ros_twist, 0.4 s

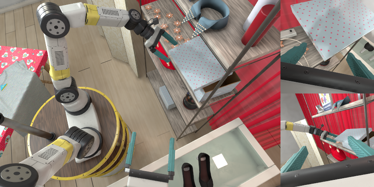R 408 -318 689, 50 87 -7, 86 -50 -7, 110. L 692 100 495, 58 -58 -57, -70 -71 0, 110. Camera 378 -401 1240, 9 41 -91, 93 -36 -8

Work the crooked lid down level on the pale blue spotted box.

right_twist: {linear: {x: 0.001, y: 0.000, z: 0.000}, angular: {x: 0.00, y: 0.00, z: 0.00}}
right_gripper: {position: 0.110}
left_twist: {linear: {x: 0.064, y: -0.055, z: 0.001}, angular: {x: 0.00, y: 0.01, z: -0.06}}
left_gripper: {position: 0.110}
